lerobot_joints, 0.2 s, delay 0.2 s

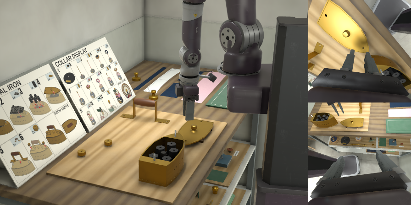R joints 9 40 -3 135 72 45 12, 352 -82 263, -1 68 -73, 100 1 -1, 94. L joints 45 8 71 99 66 2 -3, 230 349 120, 3 0 -100, -96 -29 -3, 32. Torso joints 836. Base. Camera -1384 240 818, 92 13 -37, 14 -99 1
{"right_j1.pos": 8.8, "right_j2.pos": 39.6, "right_j3.pos": -3.4, "right_j4.pos": 135.4, "right_j5.pos": 72.0, "right_j6.pos": 45.0, "right_j7.pos": 12.3, "right_grip.pos": 100, "left_j1.pos": 44.7, "left_j2.pos": 7.8, "left_j3.pos": 71.3, "left_j4.pos": 99.0, "left_j5.pos": 65.8, "left_j6.pos": 1.6, "left_j7.pos": -3.3, "left_grip.pos": 34, "t1.pos": 836.4, "forward.pos": 0.0, "left.pos": 0.0, "turn_left.pos": 0.0}

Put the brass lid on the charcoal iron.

{"right_j1.pos": 8.8, "right_j2.pos": 39.6, "right_j3.pos": -3.4, "right_j4.pos": 135.4, "right_j5.pos": 71.9, "right_j6.pos": 45.0, "right_j7.pos": 12.3, "right_grip.pos": 100, "left_j1.pos": 33.0, "left_j2.pos": 26.4, "left_j3.pos": 53.1, "left_j4.pos": 100.4, "left_j5.pos": 56.0, "left_j6.pos": 0.4, "left_j7.pos": -9.8, "left_grip.pos": 34, "t1.pos": 836.4, "forward.pos": 0.0, "left.pos": 0.0, "turn_left.pos": 0.0}
